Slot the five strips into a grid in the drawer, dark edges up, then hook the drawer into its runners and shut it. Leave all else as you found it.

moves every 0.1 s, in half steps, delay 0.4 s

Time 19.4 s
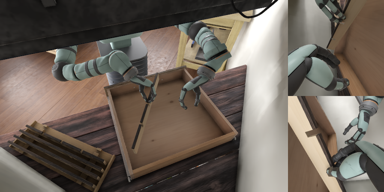C550 R498626348514587452595475482004t514531604i519547605m504548605e399612382 L536619334504584446596512526036t513485604i518437605m504436605e560596434

R553498518500472508500
R553496518498472510500
R549498517498474510500
R540498515498478508500
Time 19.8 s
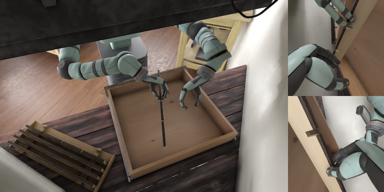C550 R510627351522587456597478507004t514531604i519547605m504548604e408608381 L536619334504584446596512526036t513485604i518437605m504436605e560596434

R528496513498484506500
R516496510500490504500
R506496506
R500496502
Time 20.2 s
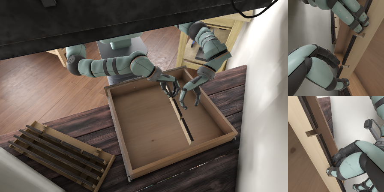C550 R522627355524589461595486527004t514531604i519547605m504548604e420603381 L536619334504584446596512526036t513485604i518437605m504436605e560596434

hold
hold
hold
hold
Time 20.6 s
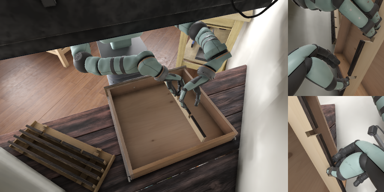C550 R527628356524590463593489535004t514531604i519547605m504548604e427601383 L536619335504584446596512526036t513485604i518437605m504436605e560596434

R496496502
R494496502
hold
hold
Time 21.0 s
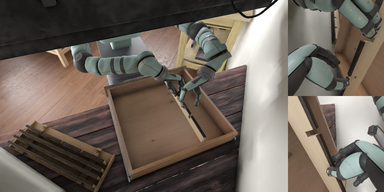C550 R528627356525590463593489535004t514531604i519547605m504548604e427601383 L536619334504584446596512526036t513485604i518437605m504436605e560596434

hold
R498496502498498500500 L498502502502500500500
R500496504498498502500 L498510502504500502500
R500496504498498504500 L496518502506500504500
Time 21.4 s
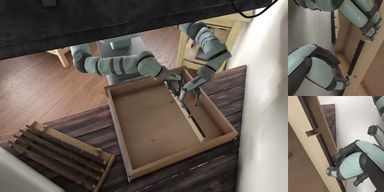C550 R527627356525590463593489535004t514531604i519547605m504548604e426601383 L536619334504584446596512526036t513485604i518437605m504436605e560596434

L496524504510500504500t500497500i500503500m500502500
L498524504510500502500t500495500i500505500m500504500
L496520502508500502500i500505500m500504500
L496512502506500502500t500496500i500505500m500504500
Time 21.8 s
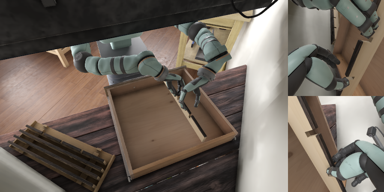C550 R527628356524590462593491536004t514531604i519547605m504548604e427601383 L536622334503585448596512526036t513485604i518437605m504436605e559597433

L498506504t500496500i500505500m500504500
L498502504502498500500i500505500m500504500
L498500504t500496500i500505500m500504500
Rt501519492i498488494m500494497 Lt500496500i500505500m500504500
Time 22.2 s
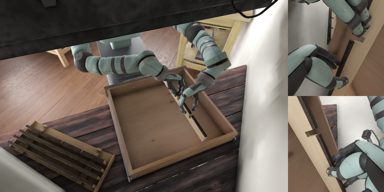C550 R527628356523590462593491537004t514531604i519547605m504548604e427601383 L536627335501589454595513527028t513481604i518441605m504440605e556598431

L496498502i500505500m500504500
L496498502t499496500i500505500m500504500
Lt499496500i500506500m500504500
L498496504t500496500i500506500m500504500
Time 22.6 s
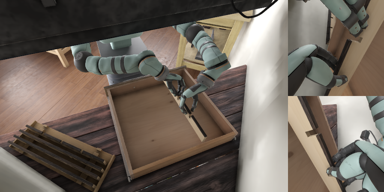C550 R527628356523590462593491537004t514531604i519547605m504548604e427601383 L536628335501589455595512528019t513477604i518447605m504444605e555598431

Lt500496500i500506500m500504500
Lt500501500i500501499m500505500
Lm500505500
Lm500505500
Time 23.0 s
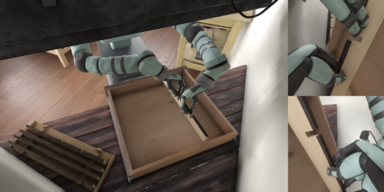C550 R527628356523590462593491537004t513531604i519547604m503548605e427601383 L536629334501589455595512528010t513473604i518453606m504449605e555598431

Lt500499500m500505500
L496496504t501490498i499506499m500501499
L494494506t501482494i499511496m500502497
L496492506t502477491i499514494m500504496
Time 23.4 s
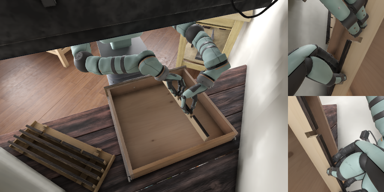C550 R527628356523590462593491537004t513531604i519547604m503548605e427601383 L536629335501589455595512528008t513474605i518454605m504454605e555598431

Lm500506497
Lt503480492i499514494m501507497
Lm501507497
R498496500500500502500 L496496504500502502500
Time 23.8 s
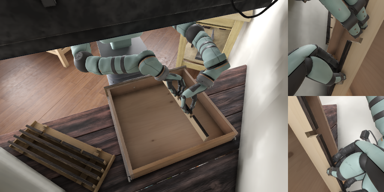C550 R527628357523590462593491537004t513531604i519547604m503548605e427601383 L536628335501589455595512528004t512472604i517455605m503454605e556598431

R500496500500502506500 L496498504502504506500
R500496500500506508500 L496500502502506508500
R500498498504504506500 L496502500504506506500i493514493
R498500496506502504500 L496506500506502504500
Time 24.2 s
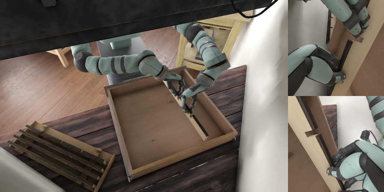C550 R527628357523590462593492537004t513531604i519547604m503548604e427601383 L536628335501589455595513528004t513471604i523456605m504455605e556598431

R498502496 L498506500
R498506496 L498506502
R498510500498500500500 L498506504498500498500
R498512502496500498500 L496508506496500498500
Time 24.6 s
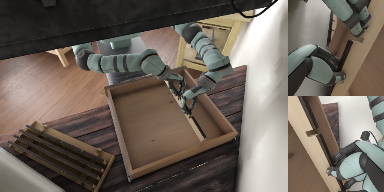C550 R528628356518592464594495534004t513531604i519547604m503548604e430599384 L535629334495591458595517525004t513472604i522456605m504455605e552597429

R496520504494500498500 L498516508494500498500t504479492i495515493
R496528504494500498500 L496522508494500498500
R496534504496500498500 L496530508
R496538504 L496536506
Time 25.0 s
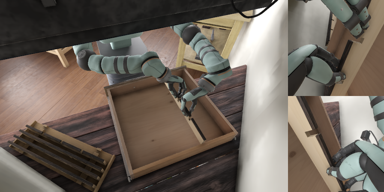C550 R528630356518592464594495534004t513531604i519547604m503548604e431599384 L535632334495591458595517525004t513472604i521456605m504455605e550597427

R498536502 L496536504498500500500
R498530502 L498528504
R496520502 L498520506
R496512502 L496512504
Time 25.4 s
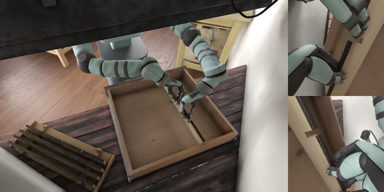C550 R528637356519590461594495534004t513531604i519547604m503548604e429604385 L535638334496589455595517525004t512471604i518455605m504455605e552602430

L496502504
hold
L498498504
hold
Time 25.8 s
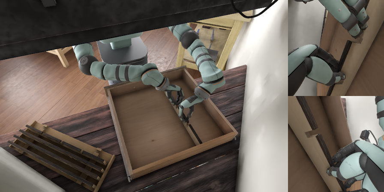C550 R528644356519590461594495534004t513531604i519547604m503548604e429608386 L535645334496589455595517525004t512471604i518455605m504455605e551606430

R498498502t501514495i498491497m501495498 Lt504485495i499512495m500505498
Rt500505498i499497499m500498499 Lt501495498i500504498m500502499
Rt500499500i500501500m500501500 Lt500501500i500499500m500499500
Rt500499500i501501500 Lt500501500i499499500m500499500
Rt500499500i501502500m500502500 Lt500502500i499498500m500498500
Rt500498500i501502500m500503500 Lt500502500i500498500m500497500
Lt501504500i500496500m500496500
Rm500501500
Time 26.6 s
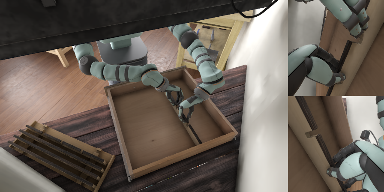C550 R528644356519590461594495534006t513530604i518548605m503549605e429608386 L535645334496589454595517525006t512473604i518455606m504454605e550606429

Ri500499500 Lt501500500i500495500m500497500
Rt500499500i499501500 Lt500498500m500498500
R498494502m500501501 L496494504t500499500i500496500m500496500
R498486502i499502501 L496486504t500506500i500492500m500491500
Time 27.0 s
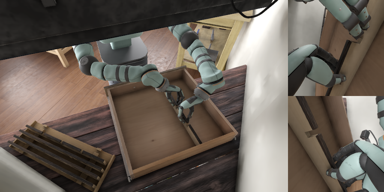C550 R528645356519590461594495534010t513528605i519550605m503551605e429608386 L535646334496589455595517525011t512475604i518452606m504451605e550606430

R496472502t500499500 L498474504t500510500i500489500m500488500
R492450500500504500500i499501500 L498462504e504478496
R484436496498508498500 L496454504e506474496
R462452489498518496500 L496454504
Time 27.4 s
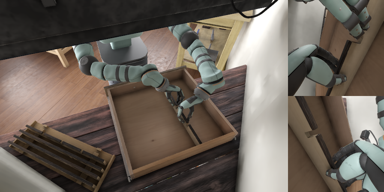C550 R528644356519590461594495534011t513527604i519551605m503552605e429608386 L535645334496589455595517525015t512475604i518447606m504448605e550606430

R441478480500530496500e445492480 L490454502
R433492474500536496500 L484460498498500498500
R433496474500536496500 L478466497496500496500
R433496474500536496500 L472474497496500498500
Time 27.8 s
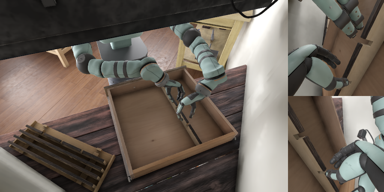C550 R526635355518590460595495531013t513526604i518552605m503552605e427604384 L535638334496589455595517525035t512484604i518437606m504436605e553602430

R433496476500536496500 L470480495494500498500
R435496476500536496500 L468484495494500496500
R435498474500536494500 L468486495494498496500
R435498474498536496500 L468488493494498498500
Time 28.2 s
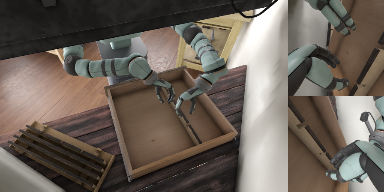C550 R513633350510589456599492507013t513526604i518552605m503552605e414603380 L532630333497588453596516525036t512485604i518436606m504436605e554599430

R435496476498536496500 L468488493494500498500
R435496476500536496500 L468486493494500496500
R435496474500536496500 L468486493
R437496474500536498500 L468486495494498498500
